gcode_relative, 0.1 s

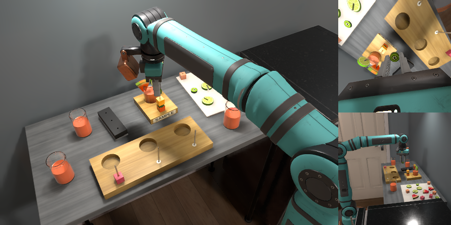R 601 190 1050, 0 -1 -100, -94 34 -1, 25. Base. Camera -83 330 1625, 69 -18 -70, -29 -96 -5

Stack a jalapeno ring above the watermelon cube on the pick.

G91 G1 X-20.5 Y19.5 Z-1.9 A-0.1 B0.0 C-7.2 S21.0
